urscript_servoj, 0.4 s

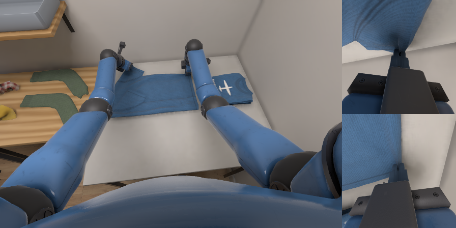R joints -4 45 54 -1 -85 -87, 735 -178 806, 24 0 -97, 97 1 24, 4. L joints 0 50 39 17 -55 138, 824 162 815, 56 -24 -79, 55 82 14, 3. Torso joints 575. Base. Camera 96 -7 1483, 48 -5 -87, -11 -99 0
servoj([-0.0620, 0.7846, 0.9476, -0.0133, -1.4902, -1.5172]) # right
rq_move(245) # right
servoj([-0.0004, 0.8697, 0.6885, 0.2983, -0.9618, 2.4108]) # left
rq_move(247) # left
set_torso([0.575])
set_base([0.000, 0.000, 0.0000])

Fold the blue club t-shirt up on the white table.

servoj([-0.0658, 0.7018, 1.1250, -0.0205, -1.5015, -1.5152]) # right
rq_move(252) # right
servoj([-0.0010, 0.7693, 0.9935, 0.2693, -1.1256, 2.4672]) # left
rq_move(254) # left
set_base([0.000, 0.000, 0.0002])
